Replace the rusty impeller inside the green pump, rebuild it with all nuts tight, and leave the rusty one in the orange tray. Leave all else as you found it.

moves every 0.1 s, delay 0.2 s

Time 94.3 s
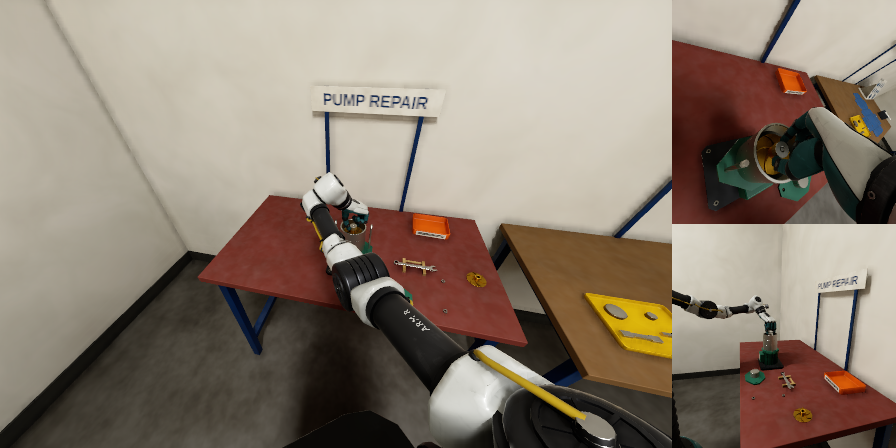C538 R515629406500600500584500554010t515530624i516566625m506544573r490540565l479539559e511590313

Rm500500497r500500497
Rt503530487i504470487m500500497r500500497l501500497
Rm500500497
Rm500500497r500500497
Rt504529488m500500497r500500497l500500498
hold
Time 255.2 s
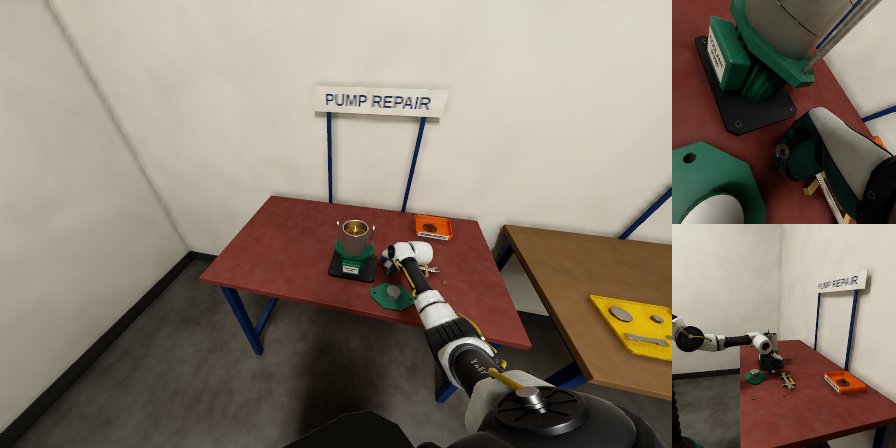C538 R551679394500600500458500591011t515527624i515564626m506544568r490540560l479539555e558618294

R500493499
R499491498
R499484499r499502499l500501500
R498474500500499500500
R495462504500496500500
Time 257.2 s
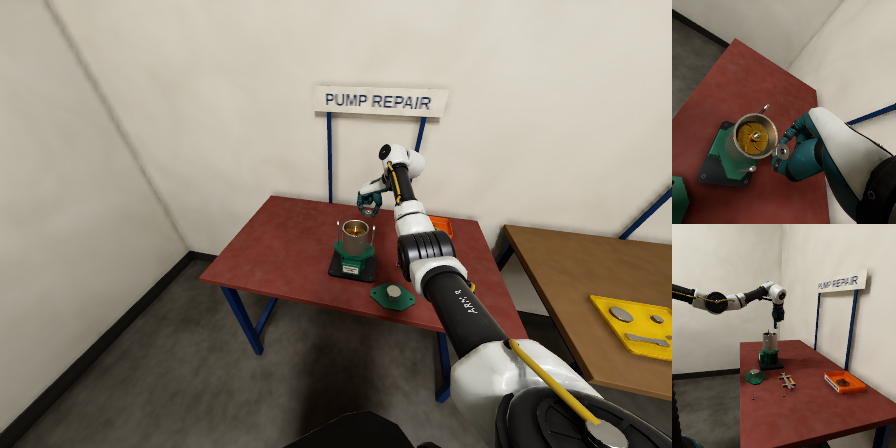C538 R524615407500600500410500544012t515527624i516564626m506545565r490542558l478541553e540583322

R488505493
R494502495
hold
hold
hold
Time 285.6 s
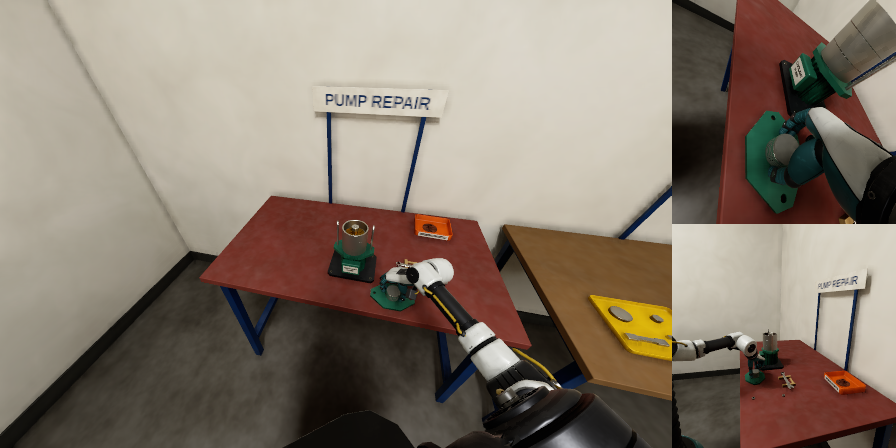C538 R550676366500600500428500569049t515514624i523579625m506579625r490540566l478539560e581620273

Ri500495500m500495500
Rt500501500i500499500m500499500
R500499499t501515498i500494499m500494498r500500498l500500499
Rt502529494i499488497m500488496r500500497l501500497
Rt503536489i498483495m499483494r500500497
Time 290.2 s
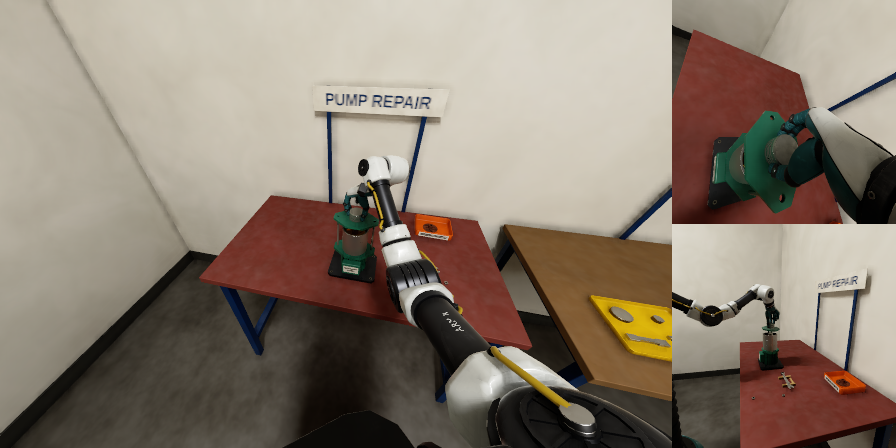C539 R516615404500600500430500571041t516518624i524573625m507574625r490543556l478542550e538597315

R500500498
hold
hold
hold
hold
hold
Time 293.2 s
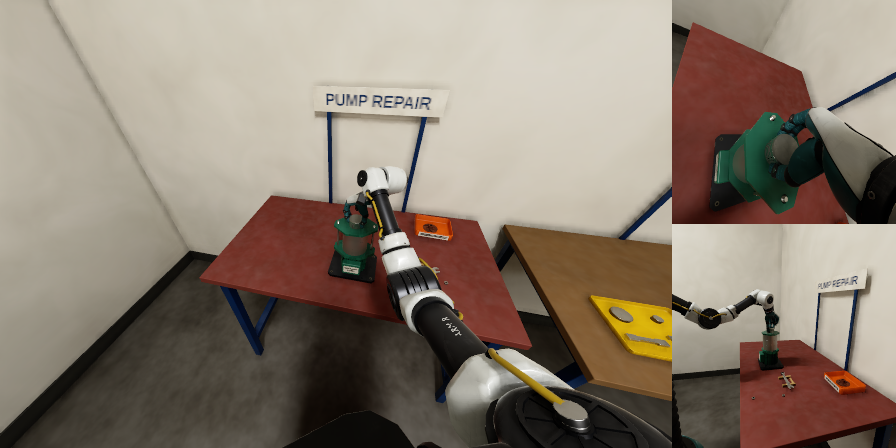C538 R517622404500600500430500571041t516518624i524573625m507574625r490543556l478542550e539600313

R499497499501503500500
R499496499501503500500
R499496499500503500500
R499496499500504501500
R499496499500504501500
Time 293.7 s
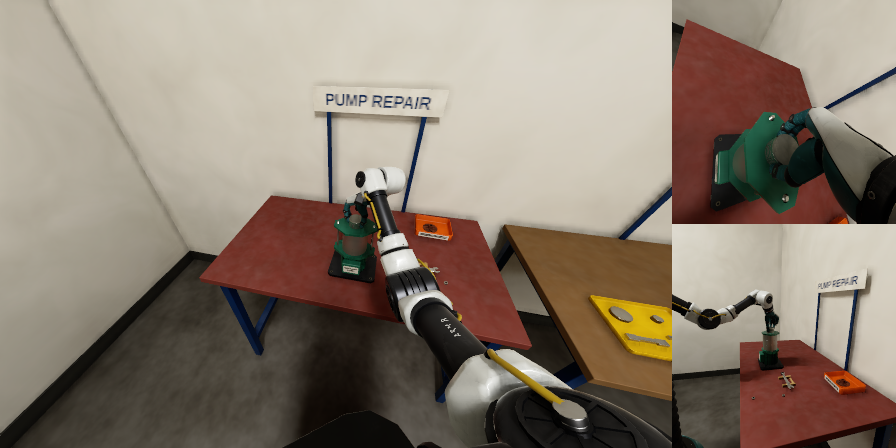C538 R516622404501600500433501574041t515518624i525572625m507574625r490543556l478542550e538601313

R499496499501504500500
Rt506536489i497482495
R500496498501500500500
R500496499501497501500
R500496499501495501500
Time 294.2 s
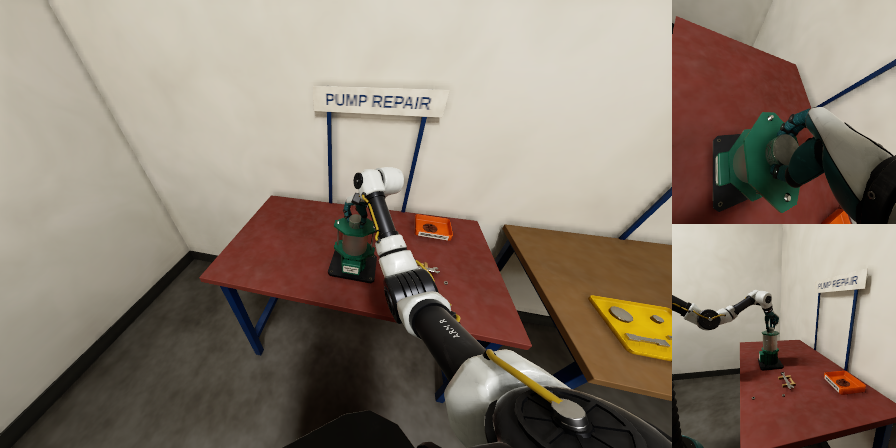C538 R516622404501600500436501577041t513518624i525572625m507575625r490543556l478542550e538601312

hold
R499496499500498500500t506536488
hold
hold
R499496498
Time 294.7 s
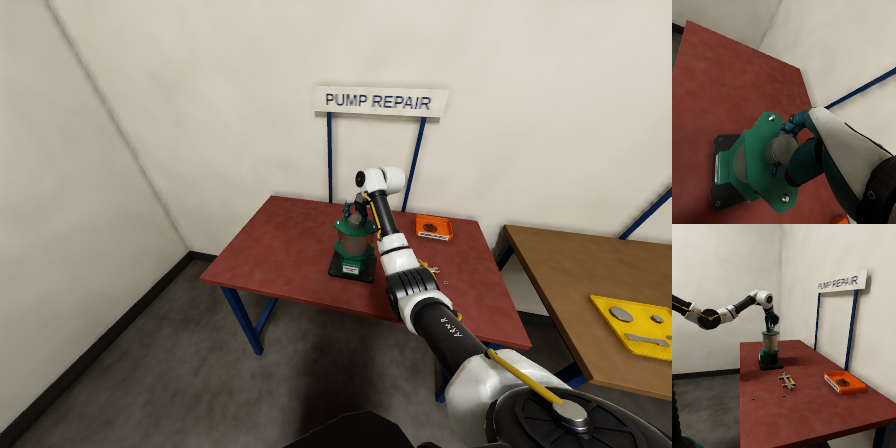C538 R516622404501600500432501573041t515518624i524572625m507574625r490543556l478542550e538600313

hold
R500497498500501502500
R500498498500502503500
hold
hold
hold
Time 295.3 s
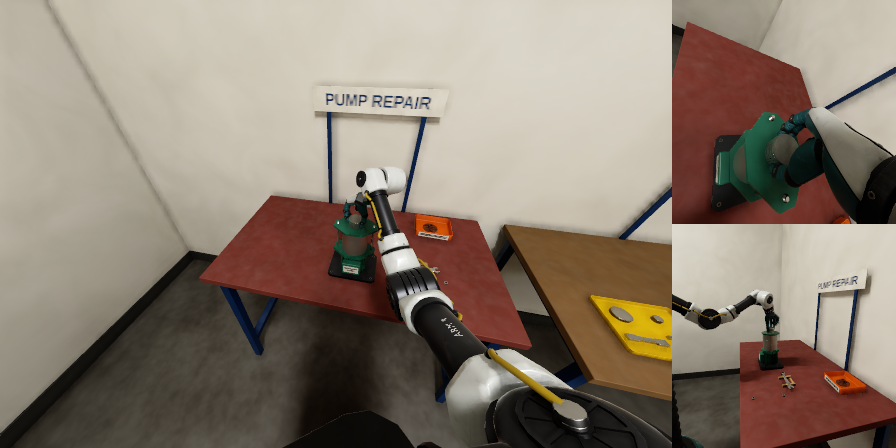C538 R516622404499600500433500574041t515518624i524573625m507574625r490543556l478542550e539601313

R499496499500502501500
hold
R499496499500503500500
R499496499501504500500t507536488
R499496499501505500500
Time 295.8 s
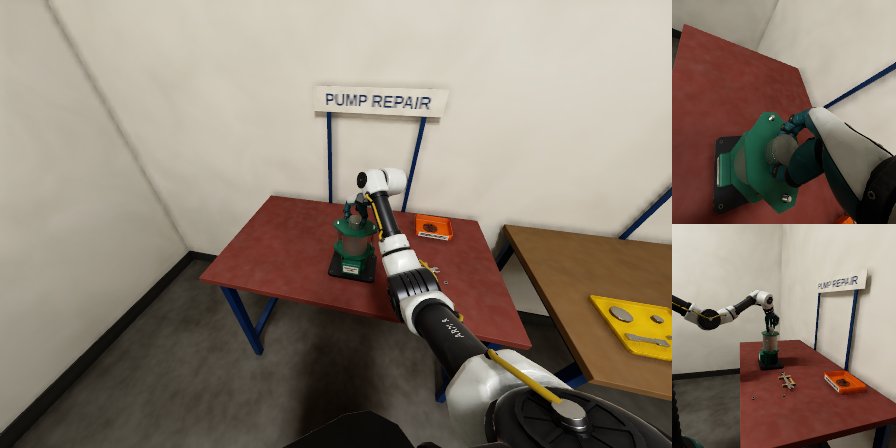C538 R516623404498600499434499575041t515518624i524572625m507574625r490543556l478542550e539601313

R499497499501504500500
R499496499500501500500
R499496499500498500500
R499496499500497500500
R499496499501496500500
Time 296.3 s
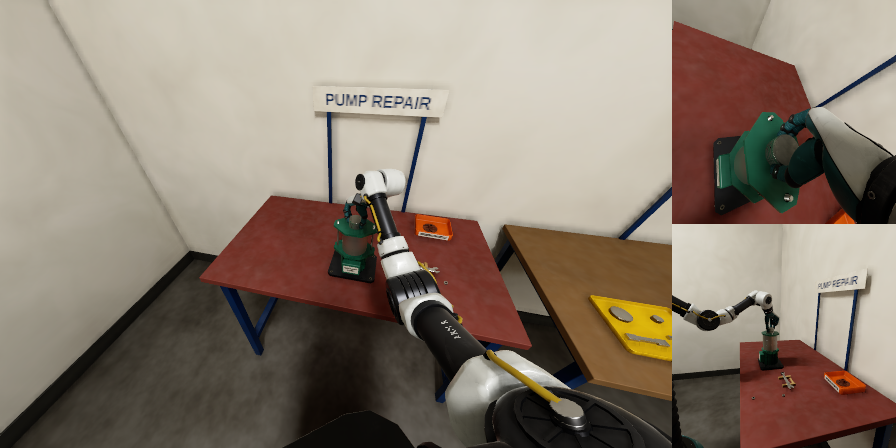C538 R516623404498600499437499577041t514518624i524572625m507574625r490543556l478542550e538601312

Rt509537488
hold
R499496498
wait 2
R499499498t504519496i498491498m499491497
Rt500501500i500500501m500499500
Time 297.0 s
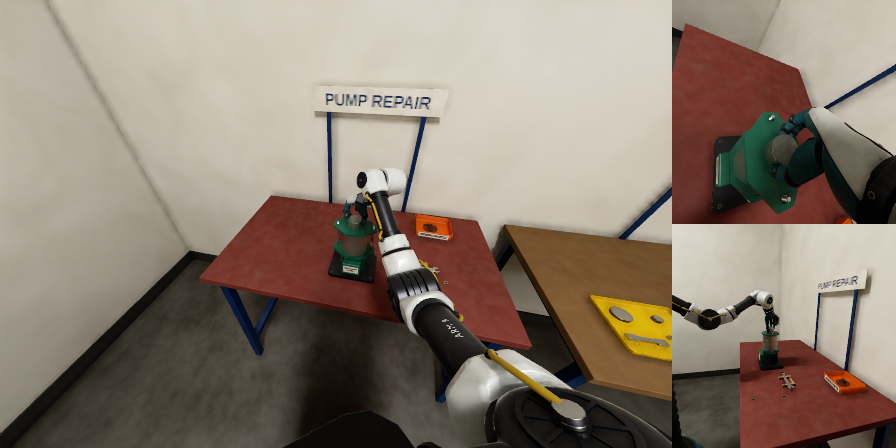C538 R516623404498600500433499574041t516517624i524572625m507574625r490543556l478542550e539601312

Rt500498500i500502500m500502500
Rt500496500i500504500m500504500
Rt500491499i500510499m500510499r500499502l500499501
Rt500491500i500511500m500510500r500497503l501498505
Rt500495500i500507500m500506500r500499505l500499504
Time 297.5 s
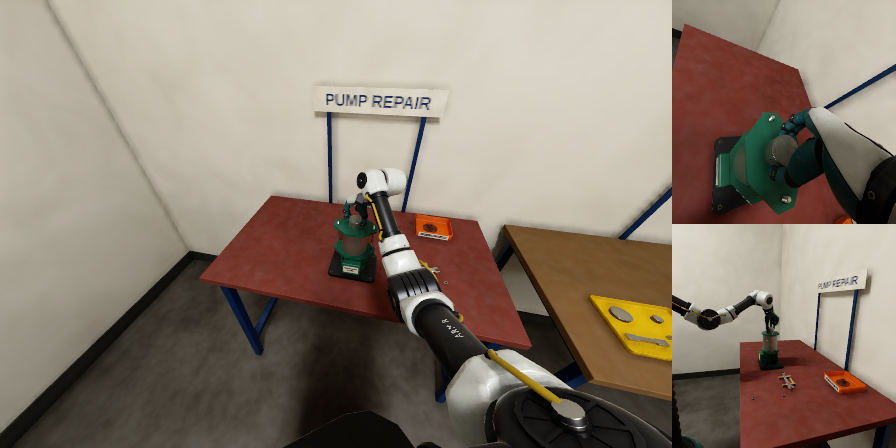C538 R516623404498600500433499575051t516512624i524577626m507579625r490543556l478542551e539601313

Rt500500501r500499503l501498504
R500493498t500502500r500501505l500499504
R500485499t500502500m499499500r500499505l501499504
R499477499500500500500i499500500r500499505
R499474499
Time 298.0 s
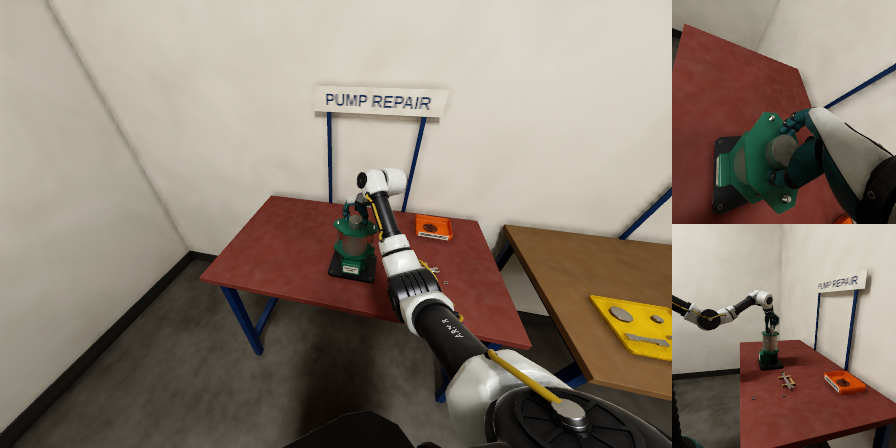C538 R516621404498600500433499575061t515508624i524584626m507585625r490541563l478539558e539601313

R499479498l500500501
R500488498
hold
hold
hold
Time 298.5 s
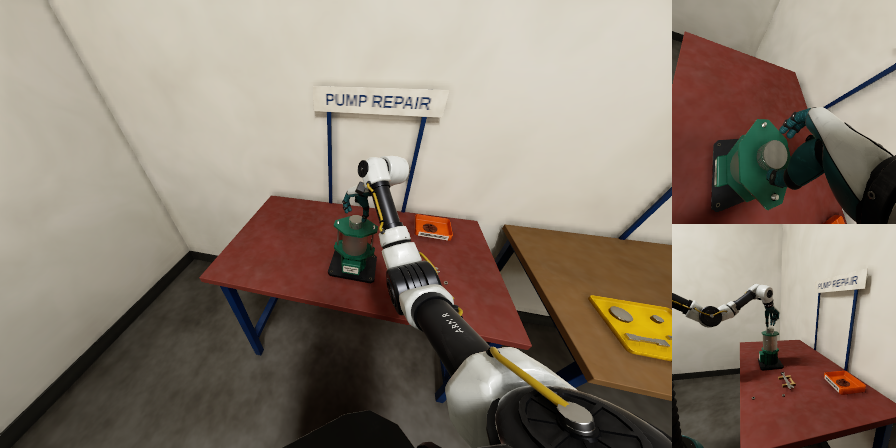C538 R516614404498600500433499575061t515509624i523584626m506584625r490540566l478539559e538598315

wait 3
R499499499
hold
hold
R499498498
hold
hold
Rt499498500i499503500m500495498
Rt500492501i497510501m499481490
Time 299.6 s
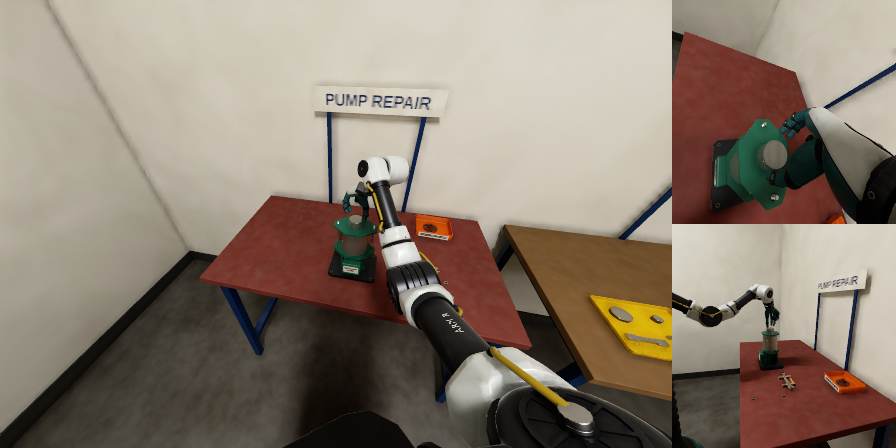C538 R516614404498600500433499575061t515509624i523584626m506584625r490540566l478539559e538598315

Rt500484500i494517499m499463470
Rt500482499i493517498m500466456
Rt500487498m501480461
hold
hold
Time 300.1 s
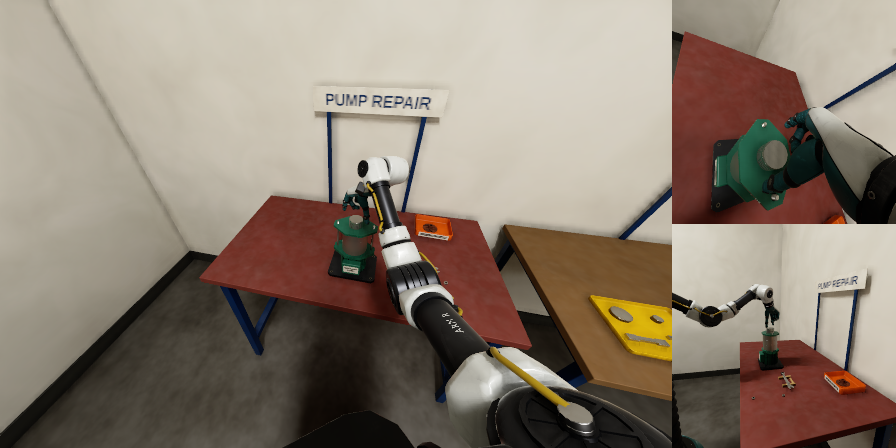C538 R516614404498600500433499575070t515490624i516605624m505544582r490540566l478539559e538598315

Rm500500498
R501497497t500505501i500495501
R511491491500499500500t500511501i500489501
R523486482t500514501i500487501
R537485474500498500500t500512498i500487494
R545491469500497500500t500511492i500487487
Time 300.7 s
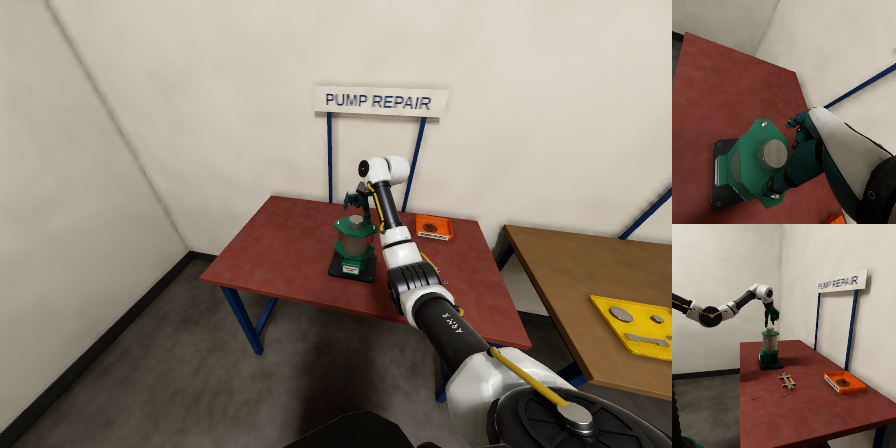C538 R519613402498600500433499574059t515496624i515597625m506543574r490540566l478539559e543599314

R548503467500496500500t500512484i500487483
R547515467499496500500t501510485i501490488
R542528469499496500500t501511489i501490494
R539534471499495500500t501512496i501490499
R536539473500495500500i501495500
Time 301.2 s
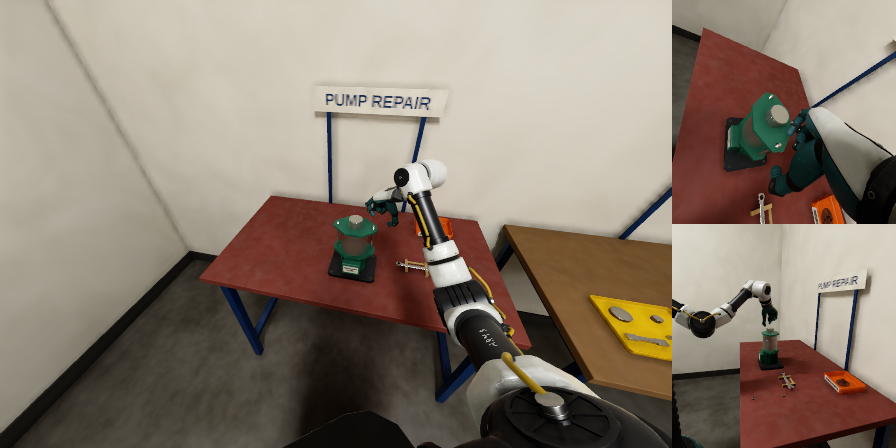C538 R540614388499600500429499571030t516515609i516576608m506543574r490540566l478539559e572604302

R537539473500495500500t501508499i501495500
R537540473500495500500t499497499i500498499
R537540473500495500500t500502498i501492497m500500498r500500498l501500498
R536539474500495500500t500500501i500498500m501500500r500501500l501500500
R537540474500495500500t501502500m500500501r500500501
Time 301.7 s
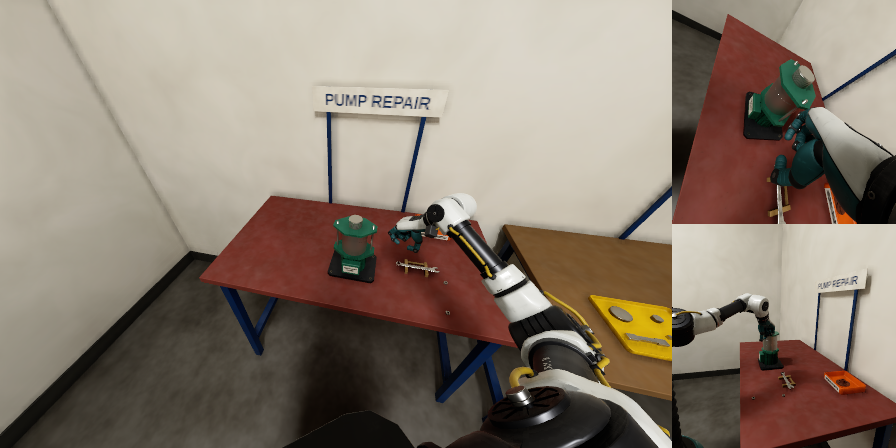C538 R558634376499600500424499564016t517525606i517567607m506543574r490540566l478539559e598595283

R537540475500495500500i500500501m500500501r500500501l500500501
R537540474500495500500t500507497i501493497m500500498r500500498l500500499
R537540474500496499500t500502500i500501500m500501500r500500499l500500501
R536539474500496499500m500500501
R534538475500496499500r500500501l500500501
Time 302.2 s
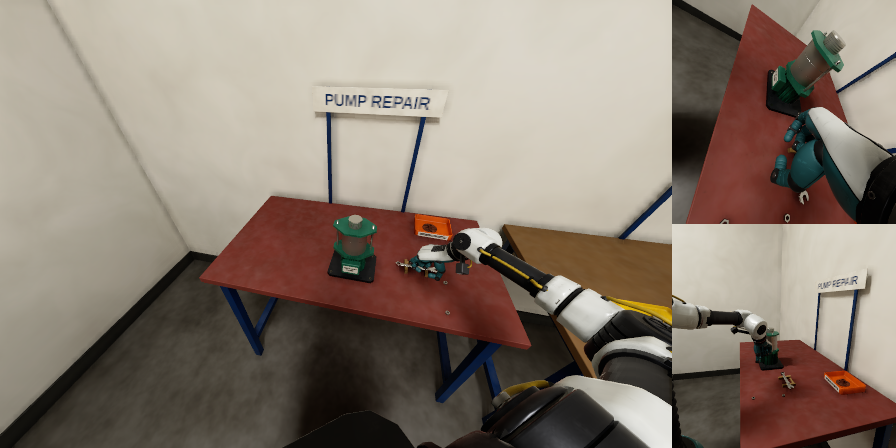C538 R576654364499600500419499558008t517529605i518561606m506543573r490540565l479539559e609582275

R531534477500497500500
R527529480500498500500
R522523484499498500500
R516517488
R510511491
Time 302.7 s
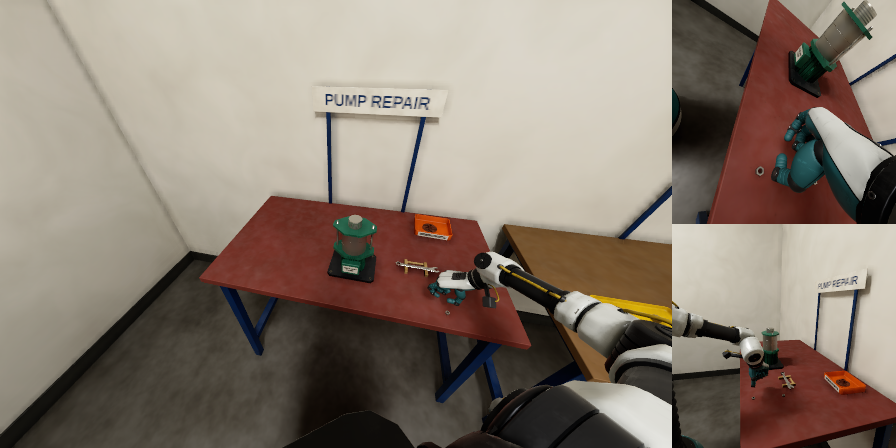C538 R592671353499600500416499554011t517528606i518566607m506543575r490540566l479539560e609586272

R505505494500499499500
R501501497
hold
hold
hold
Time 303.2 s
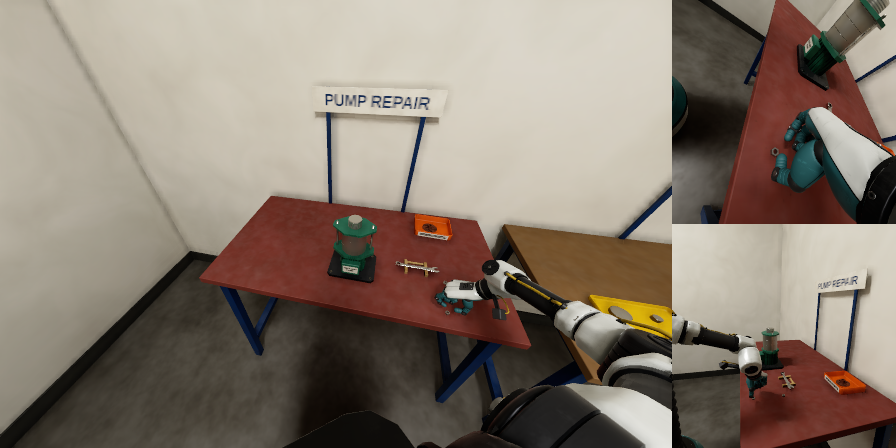C538 R596676350500600500415500552011t517528606i518566607m506543575r490540566l479539560e608588271

hold
hold
R499498500
hold
R499498500
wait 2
R499504499500502500500
R499511499500503500500
R498515499500503500500
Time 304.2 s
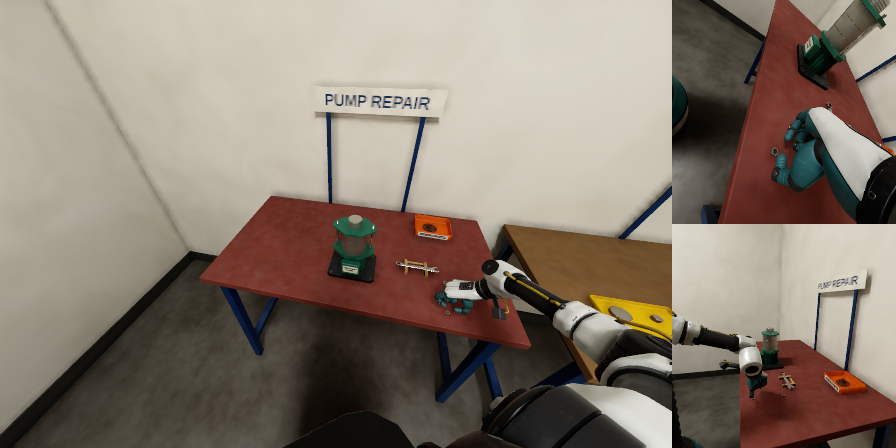C538 R596676351500600500415500553011t517528606i518566607m506543575r490540566l479539560e608589271

R498514500501502500500
R499511499
R498507499
R499503499
hold
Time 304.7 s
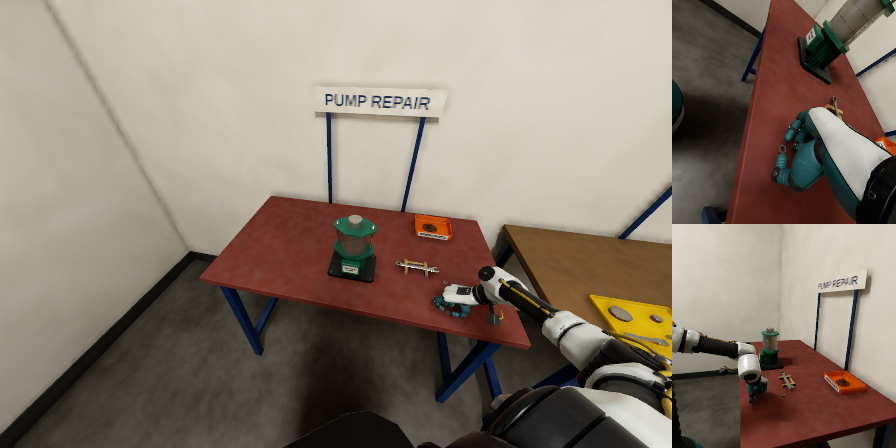C538 R596683350499600500417499556011t517528606i518566607m506543575r490540566l479539560e605596270

Ri500500501
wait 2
Rt500505500i500496500
Ri500495500
hold
Ri500496500
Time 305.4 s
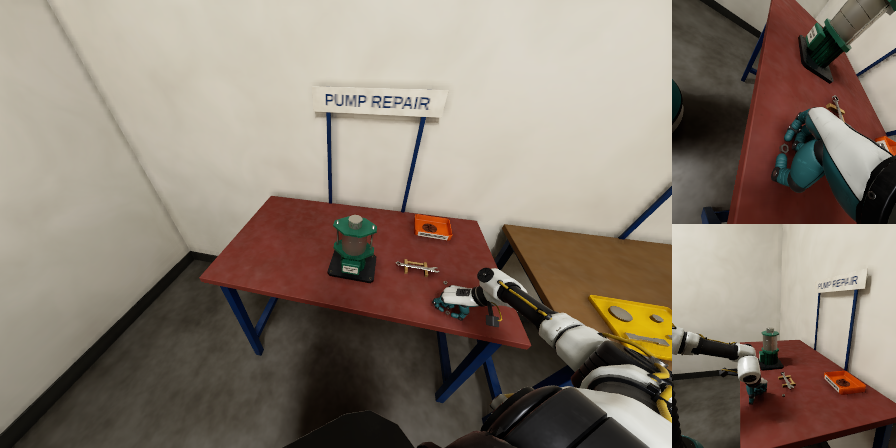C538 R596684350499600500417499556008t517530606i518564607m506543575r490540566l479539560e604596271

Ri500496500
Rt500497500
R499499499t500496500i500496500
Rt501509496i501492496m500500498r500500499l500500499
Rt503521489i504484489m500500497r500500497l501500497
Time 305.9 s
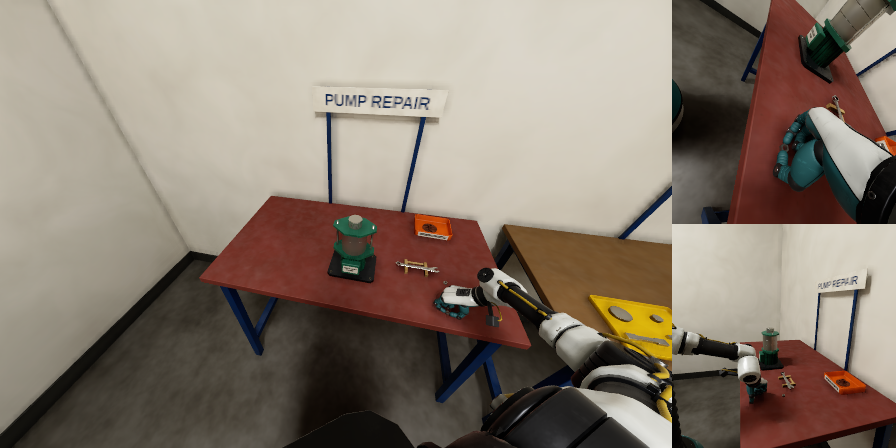C538 R596684350499600500417499556004t517532606i518559607m506543575r490540566l479539560e604596271

Rt504528483i505479483m500500497
R499500500m500500497r500500497
Rt504527482i506476482m500500497r500500497l501500497
R498500500t503527481m500500497
Ri506476481m500500497r500500497
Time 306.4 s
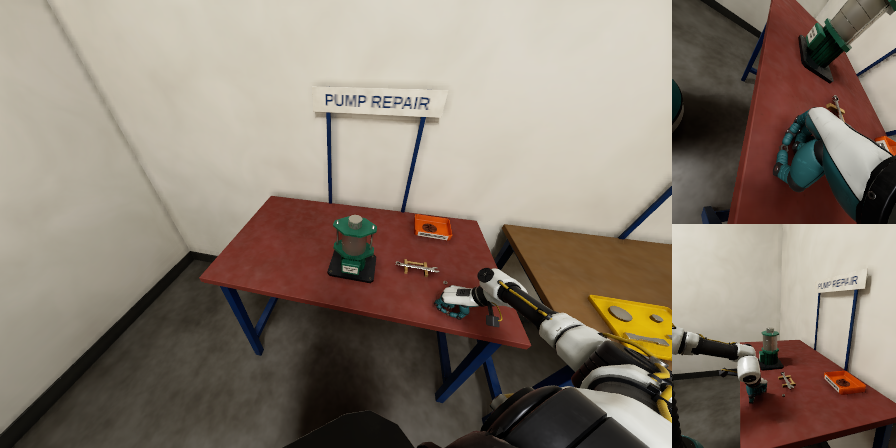C538 R596684351500600500417500556002t518534606i519558607m506543571r490540562l479539557e604597271

Rm500500497r500500497l500500498
hold
Ri506475480m500500497r500501498l500501498
R498500500
R498499500
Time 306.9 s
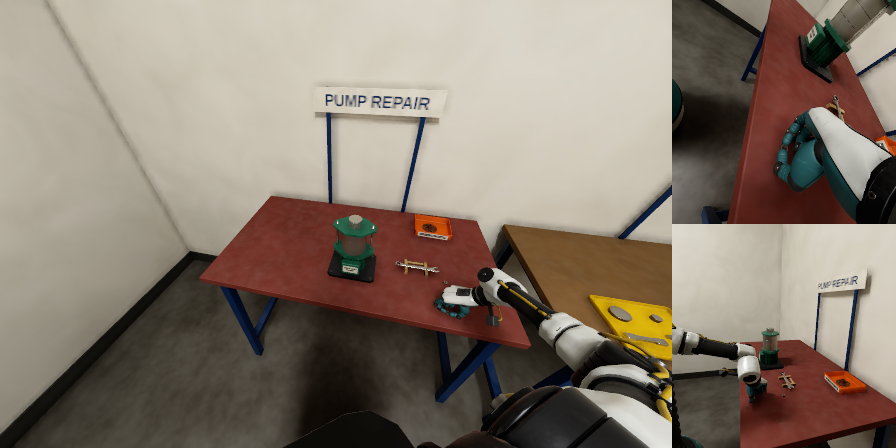C538 R596684351500600500417500556001t518535607i518558608m507543566r491540558l479539553e604597271

R498497500m500501498r499501499l500501499
R498494499
R498489500
R497480500m500501499r500501499l500501499
R494471502500501500500
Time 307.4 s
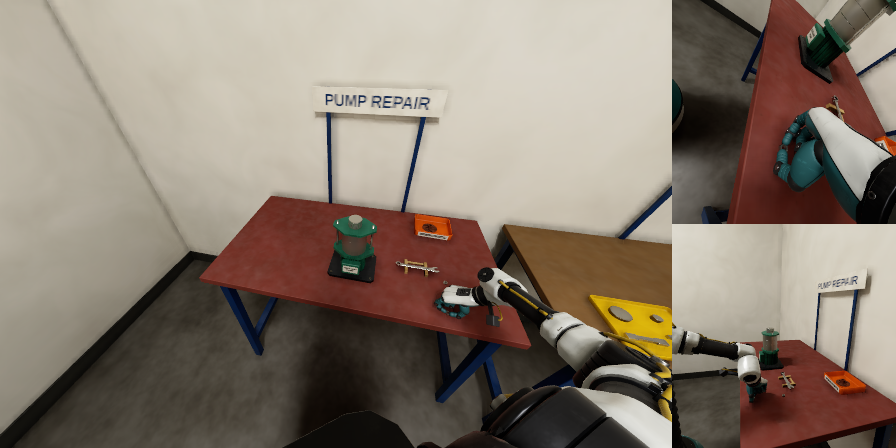C538 R595683350500600500417499556001t518535607i519558608m507544563r490541557l479541552e606594270

R481466505500502499500
R466465509500504500500
R454466513500506500500
R451467515500507500500
R450467515500508500500
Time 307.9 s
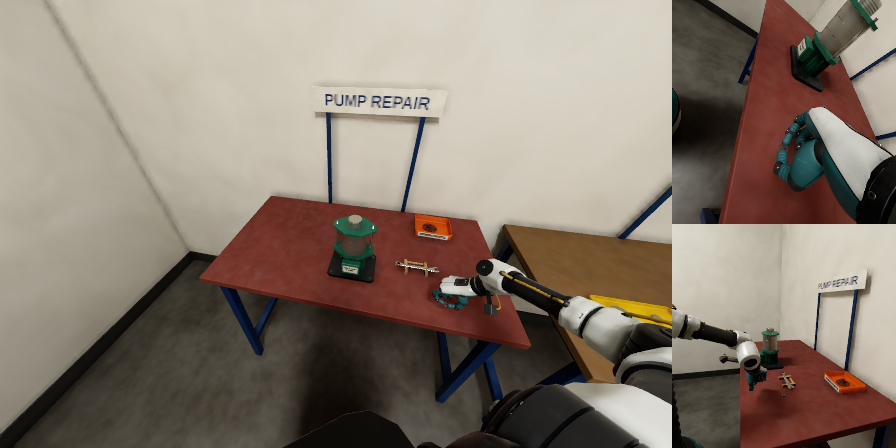C538 R587669353500600500419500559002t518535607i519558608m506545562r490542556l478542551e611579272

R450467515500508501500
R450468515500509501500
R451469515500510500500
R451468515500511500500
R451467515500511500500
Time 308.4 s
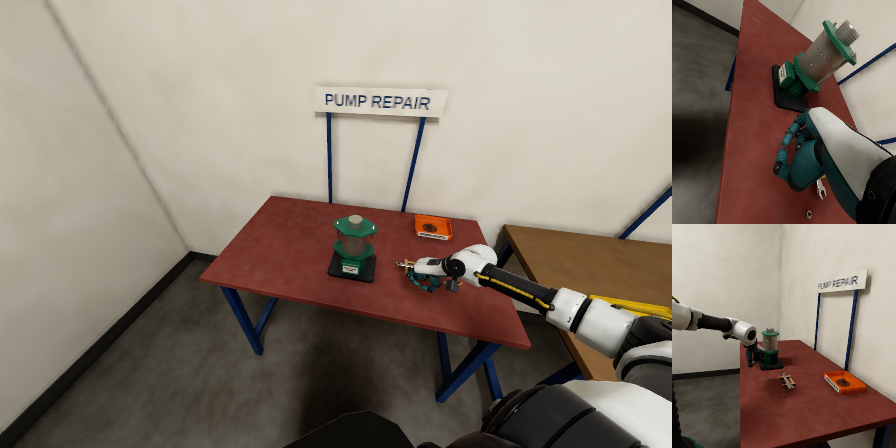C538 R564654360500600500427500569002t518535607i519558608m506545562r490542556l478542551e608588272

R450468515500511500500
R450468515501510500500
R450469515501511500500
R451468516500511499500
R451469515500511499500
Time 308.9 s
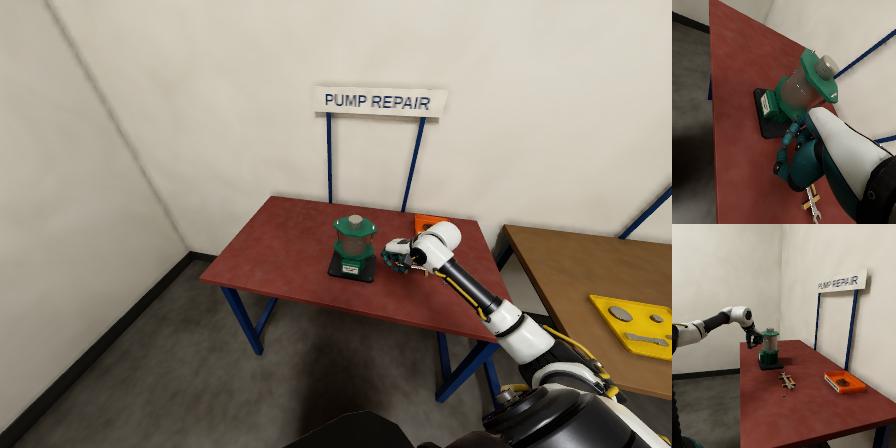C538 R540639368499600500441499581002t518535607i519558608m506545562r490542556l478542551e583615280

R451468515500511499500
R451469514500511499500
R451468514500511499500
R450468514500510500500
R452468514500510500500
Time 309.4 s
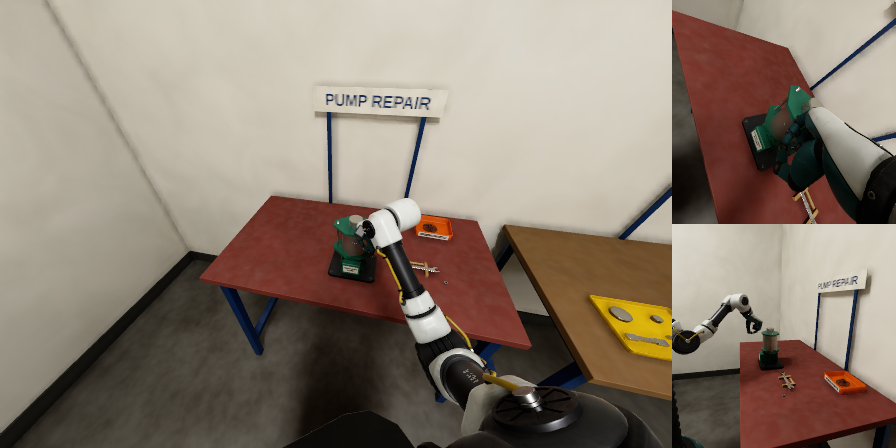C538 R517624376499600500457500590002t518535607i519558608m506545562r490542556l478542551e541622293

R453469517500509499500
R456473522500509499500
R469487533500509499500
R485501542501508500500
R504515544501507500500
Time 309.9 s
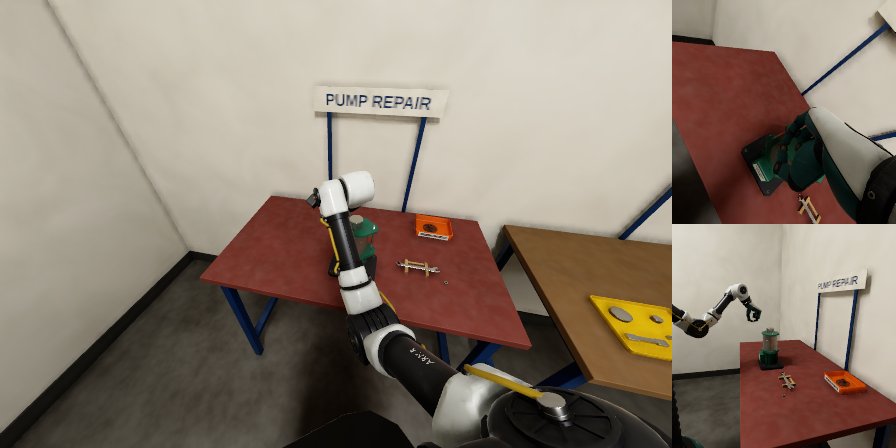C538 R495610385500600499472501596002t518535607i519558608m506545562r490542556l478542551e513609302

R516521539501506500500
R519522531501505500500
R517518524501504500500
R512514517
R509509512501502500500
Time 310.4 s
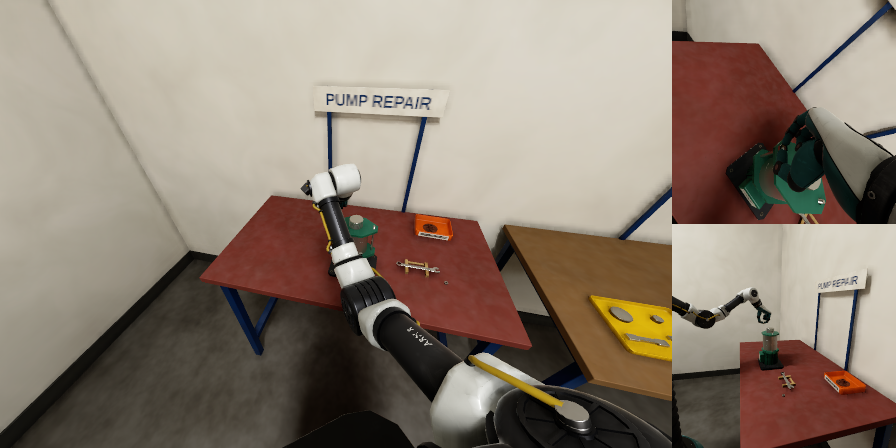C538 R498618404500600499482501598002t518535607i519558608m506545562r490542556l478542551e516601309

R504504506
hold
R501499499501500500500
hold
hold
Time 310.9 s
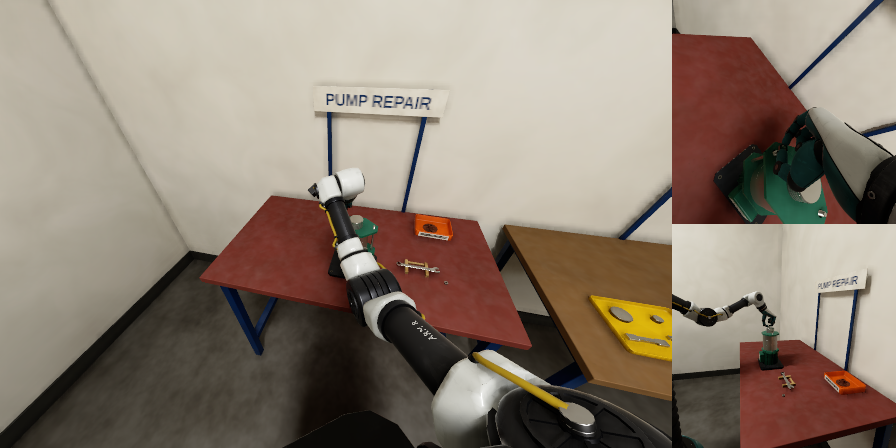C538 R501622409500600499484501599002t518535607i519558608m506545562r490542556l478542551e518600311

hold
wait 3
R500502498
R501506497
R501507497
R500505498
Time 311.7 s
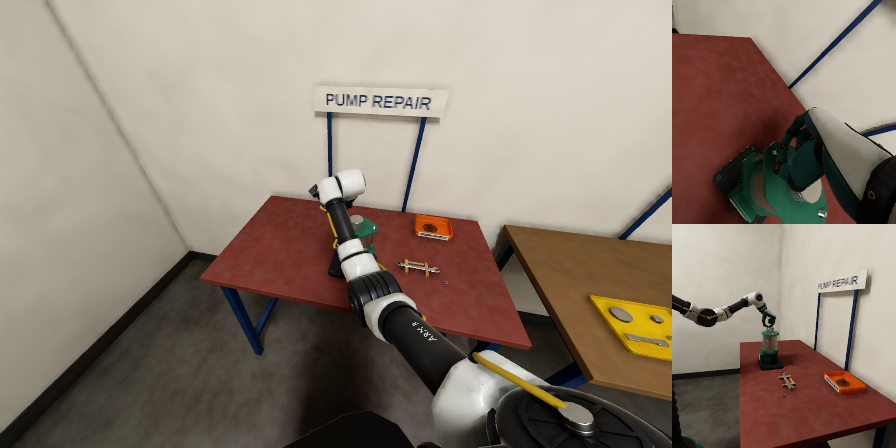C538 R501624408500600500484500599002t518535607i519558608m506545562r490542556l478542551e518601310

Rt502526479r500501499
hold
hold
hold
R500500499
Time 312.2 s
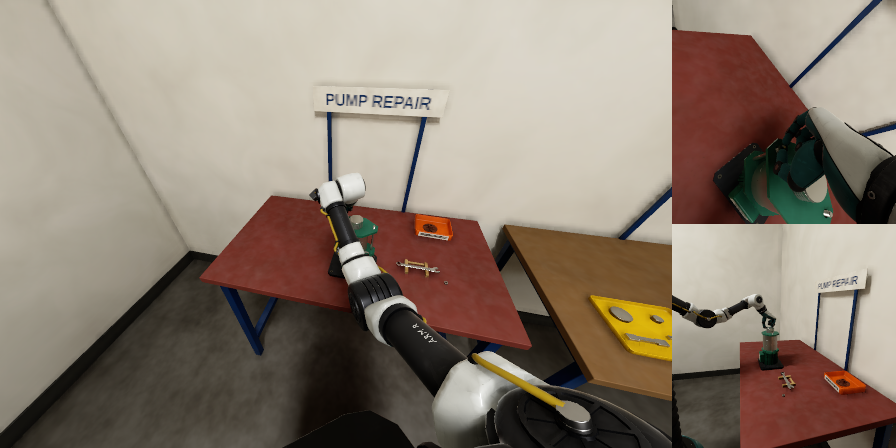C538 R502625408500600500484500599002t518535607i519558608m506545562r490543556l478542551e519602310

R500501499
R500503499
R500503499
R500503499
R500502499
R500498499
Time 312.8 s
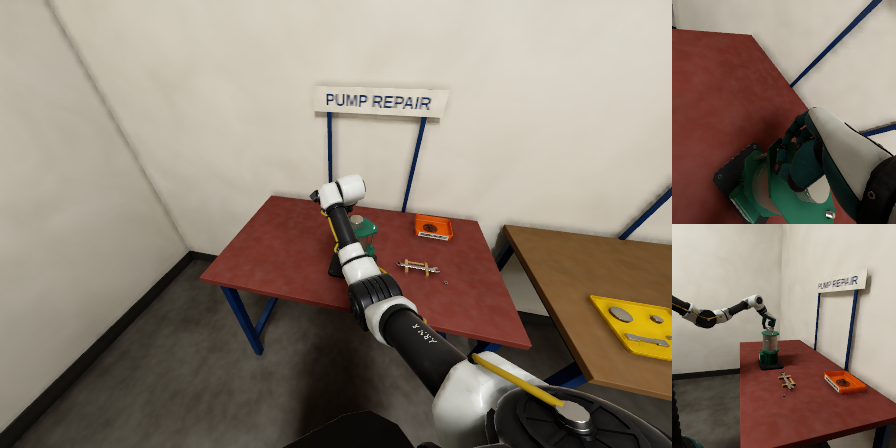C538 R502627408500600500484500599002t518535607i519558608m506545562r490543556l478542551e519602309

hold
hold
hold
hold
hold
Rt501525481i505476480
